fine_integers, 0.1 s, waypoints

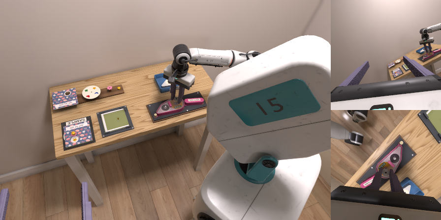R 495 -232 863, 0 -1 -100, 99 14 0, 26. L 349 382 1202, 84 -53 -9, -53 -78 -33, 128. Base. Camera 89 349 1667, 39 -48 -78, -75 -67 4
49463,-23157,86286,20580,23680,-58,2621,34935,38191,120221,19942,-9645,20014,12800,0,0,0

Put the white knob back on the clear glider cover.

49425,-23254,85043,20674,23631,84,0,34937,38170,120230,19943,-9649,20013,12800,37,0,-1
